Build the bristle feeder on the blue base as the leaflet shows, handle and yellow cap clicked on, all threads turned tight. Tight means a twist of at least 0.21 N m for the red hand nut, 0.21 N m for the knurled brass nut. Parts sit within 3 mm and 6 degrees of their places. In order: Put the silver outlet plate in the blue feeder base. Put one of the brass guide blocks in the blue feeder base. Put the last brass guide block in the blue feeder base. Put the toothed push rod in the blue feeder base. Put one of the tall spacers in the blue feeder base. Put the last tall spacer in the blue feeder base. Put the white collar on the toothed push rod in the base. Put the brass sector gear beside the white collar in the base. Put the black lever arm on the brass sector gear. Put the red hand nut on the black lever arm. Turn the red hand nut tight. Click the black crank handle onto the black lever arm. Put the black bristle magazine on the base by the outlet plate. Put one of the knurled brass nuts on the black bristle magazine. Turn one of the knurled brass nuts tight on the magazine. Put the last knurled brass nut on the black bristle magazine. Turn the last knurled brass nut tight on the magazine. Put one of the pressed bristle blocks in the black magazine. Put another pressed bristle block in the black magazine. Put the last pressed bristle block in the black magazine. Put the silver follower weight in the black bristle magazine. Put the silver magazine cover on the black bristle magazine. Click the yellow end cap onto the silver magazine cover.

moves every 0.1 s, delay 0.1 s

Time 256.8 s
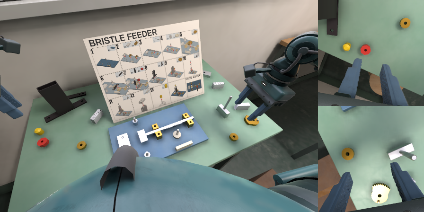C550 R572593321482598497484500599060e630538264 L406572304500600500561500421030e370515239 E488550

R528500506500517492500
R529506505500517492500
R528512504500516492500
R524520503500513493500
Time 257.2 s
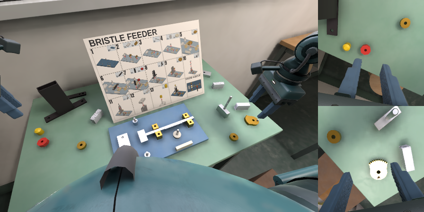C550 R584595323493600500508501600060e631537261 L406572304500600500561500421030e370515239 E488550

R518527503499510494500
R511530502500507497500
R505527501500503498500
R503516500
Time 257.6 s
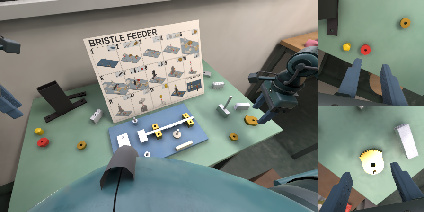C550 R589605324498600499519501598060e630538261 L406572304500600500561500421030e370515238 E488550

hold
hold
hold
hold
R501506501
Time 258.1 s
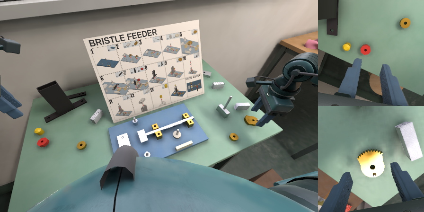C550 R590608324499600499519501598060e630538262 L406572304500600500561500421030e370515238 E488550

R502512502
R501515502
R500514501
R500511500
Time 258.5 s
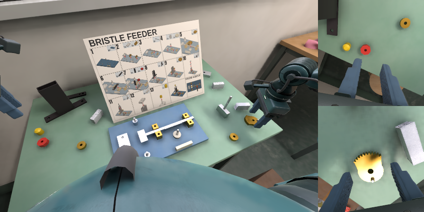C550 R590612325499600499519501598060e630538263 L406572304500600500561500421030e370515238 E488550

R500506500
hold
hold
R500500500500500500460
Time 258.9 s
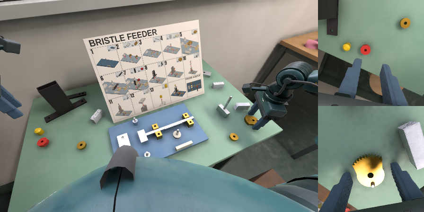C550 R590615325499600499519501598060e630539264 L406572304500600500561500421030e370515239 E488550

R500500500500500500460
R500500500500500500460
R500500500500500500460
R500500500500500500460
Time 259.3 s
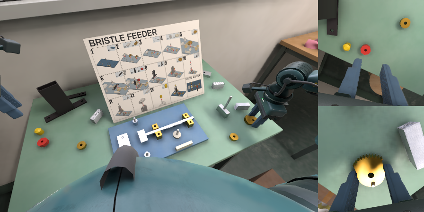C550 R590615325499600499519501598040e630539264 L406572304500600500561500421030e370515239 E488550

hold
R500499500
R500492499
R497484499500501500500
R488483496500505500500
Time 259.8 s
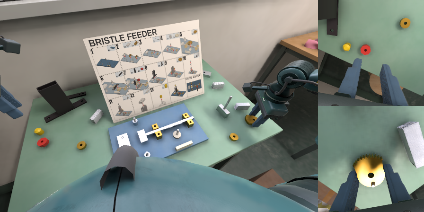C550 R590613324499600499519501598039e630538263 L406572304500600500561500421030e370515238 E488550

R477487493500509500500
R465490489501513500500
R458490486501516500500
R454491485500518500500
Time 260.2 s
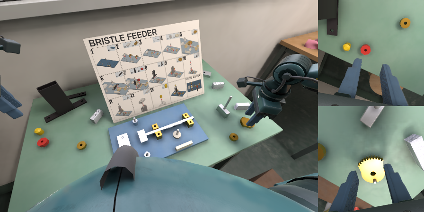C550 R579607321499600500533500594040e630538264 L406572304500600500561500421030e370515239 E488550

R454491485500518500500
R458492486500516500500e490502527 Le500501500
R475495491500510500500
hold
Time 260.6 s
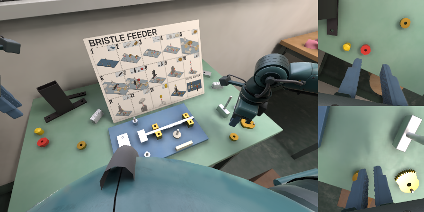C550 R562603315500600500554500584006e626540274 L406572304500600500561500421030e370515239 E488550

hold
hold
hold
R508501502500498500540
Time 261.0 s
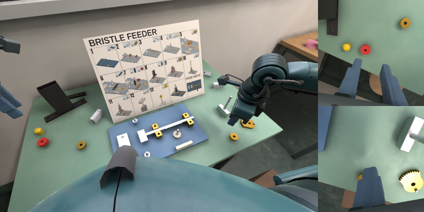C550 R561603314500600500555500584000e626540276 L406572304500600500561500421030e370515239 E488550

R517502504500495500540
R529503507500491500540
R536504509499488500540
R540504509499487501540
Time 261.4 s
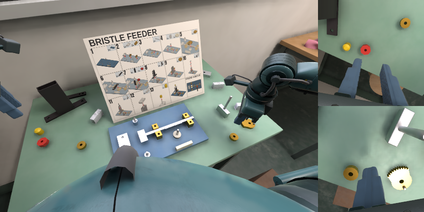C550 R570604317500600500547500588000e628539271 L406572304500600500561500421030e370515238 E488550

R538504509500487501540
R529506507500490500540
R518507505500494500538
R509505502500497500500
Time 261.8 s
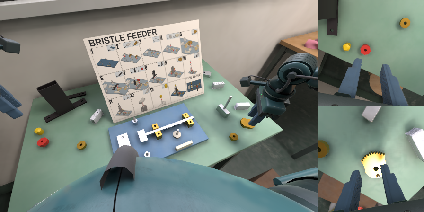C550 R583606320499600499532501595035e630538262 L406572304500600500561500421030e370515239 E488550

hold
hold
hold
R500506501500499499500
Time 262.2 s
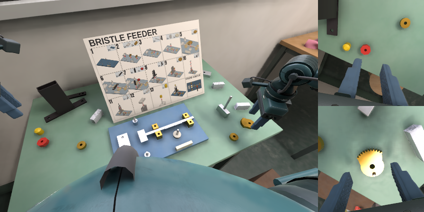C550 R585607320498600500531501595060e630538261 L406572304500600500561500421030e370515238 E488550

R501513501
R501516501
R501515501
R500510500
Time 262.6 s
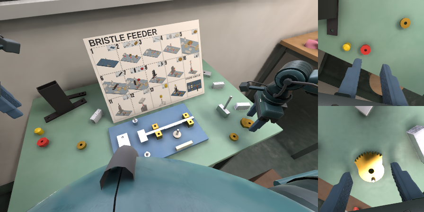C550 R585612321499600500530501595060e630538262 L406572304500600500561500421030e370515238 E488550

R500506500
hold
hold
hold
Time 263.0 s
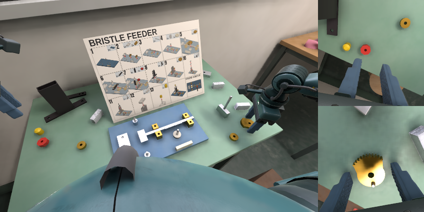C550 R585615321499600500530501595060e630539263 L406572304500600500561500421030e370515239 E488550

R500500500500500500460
R500500500500500500460
R500500500500500500460
R500500500500500500460
R500500500500500500460
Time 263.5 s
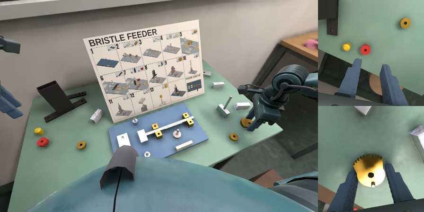C550 R585615321499600500530501595040e630539263 L406572304500600500561500421030e370515239 E488550

hold
R500495500
R500486500
R494479498500502500500
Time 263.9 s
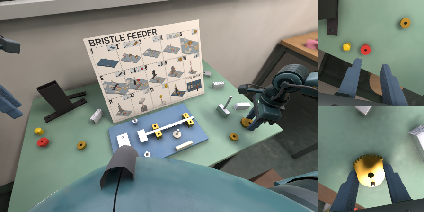C550 R585613321499600500530501595039e630539263 L406572304500600500561500421030e370515238 E488550

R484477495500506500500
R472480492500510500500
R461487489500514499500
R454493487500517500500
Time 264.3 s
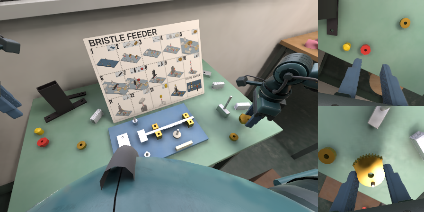C550 R577605318500600500540501592039e630538264 L406572304500600500561500421030e370515239 E488550

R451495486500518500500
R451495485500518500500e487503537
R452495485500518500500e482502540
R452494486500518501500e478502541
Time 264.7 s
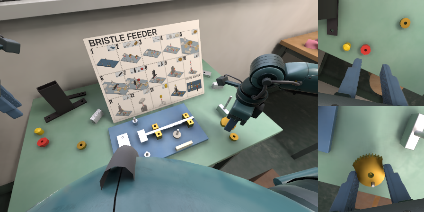C550 R557603312501600499561500579039e625540277 L406572304500600500561500421030e370515239 E488550

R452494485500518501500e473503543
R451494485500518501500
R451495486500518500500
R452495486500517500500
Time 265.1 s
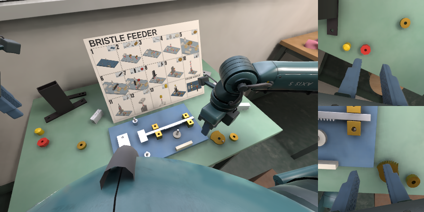C550 R537600306500600499579501561033e614542295 L406572304500600500561500421030e370515239 E488550

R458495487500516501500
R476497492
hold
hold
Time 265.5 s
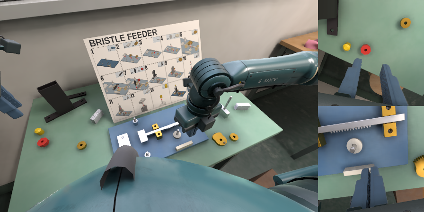C550 R524599301500600499589500546000e599543309 L406572304500600500561500421030e370515239 E488550

R500500500500500500500 B500500499
B498499491
B495498474
B491497456
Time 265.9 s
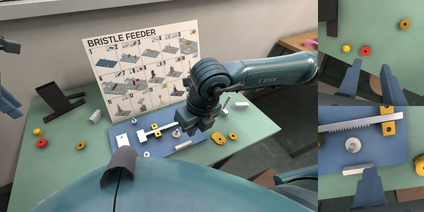C550 R524599301500600499589500546000e598543310 L406572304500600500561500421030e370515238 E488550

B489496444
B488496442
B490496449
B493498464
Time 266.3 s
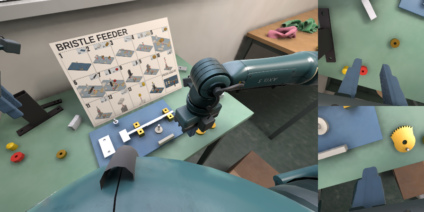C550 R523599301500600499589501546000e596543312 L406572304500600499561500421030e369515236 E488550

B497499483
hold
hold
hold
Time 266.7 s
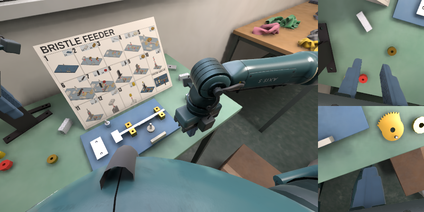C550 R523599301500600499589501546000e599543309 L406572304500600499561500421030e370515239 E488550

hold
R503504509500496500540
R507508519500491500540
R510513530500487500540
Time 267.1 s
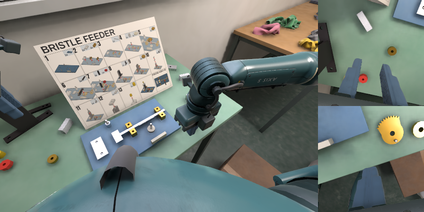C550 R525600305500600499586501552007e600544308 L406572304500600500561500421030e370515239 E488550

R512516536500485500540
R510517532500486500500
R507515522500490500500
R503509511500495500500
